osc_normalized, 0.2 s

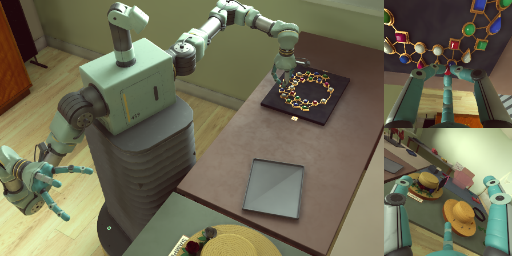R 314 -383 293, 90 43 -7, 43 -90 5, 142, tips 0 -82 147, 71 41 147, -71 41 147. L 172 644 57, 0 0 -100, 84 -54 0, 11, tips 0 13 146, 12 -7 146, -12 -7 146. Base. Camera 1154 -557 1222, -60 43 -68, 62 78 -6

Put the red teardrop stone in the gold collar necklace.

[0.000, 0.000, 0.000, 0.000, 0.000, 0.000, -1.00, 0.000, 0.000, 0.000, 0.000, 0.000, 0.000, 0.000, 0.000, 0.000, -0.074, 0.073, -0.045, -0.007, -0.003, -0.103, 1.00, 0.000, 0.000, 0.000, 0.000, 0.000, 0.000, 0.000, 0.000, 0.000, 0.000, 0.000, 0.000]
